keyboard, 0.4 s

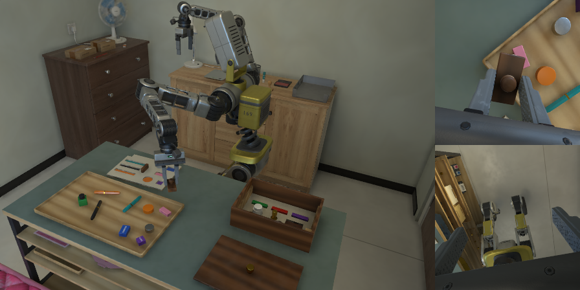R -158 501 1824, 0 100 0, 44 0 90, 110. L -147 784 1034, 6 97 -25, -97 0 -24, 31. Base. Camera 1747, 2 51 86, 100 -4 0

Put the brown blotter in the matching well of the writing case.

L> d92 s17 q17 x10
